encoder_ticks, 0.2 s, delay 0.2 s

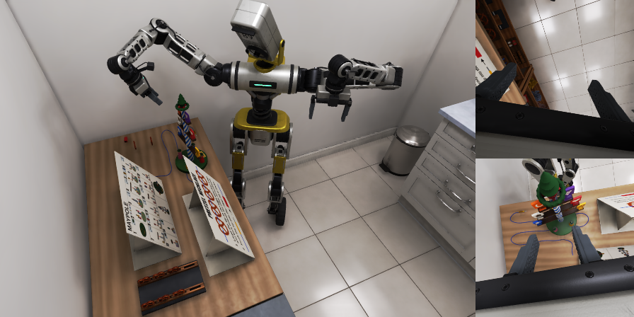R joints 14 126 -18 94 -32 107 -129, 251 -432 431, -29 42 -86, 83 56 -1, 51. L joints 133 65 -94 120 125 -110 61, 300 260 444, 0 0 -100, 0 100 0, 110. Torso joints 471. Base. Camera 1243 53 1147, -69 -10 -72, -14 99 -1
2205,3487,1840,3116,1688,3266,582,51,3566,2790,976,3415,3468,794,2740,110,471,0,0,2048

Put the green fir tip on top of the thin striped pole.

2178,3481,1858,3062,1542,3170,524,51,3566,2790,976,3416,3468,795,2740,110,471,0,0,2048
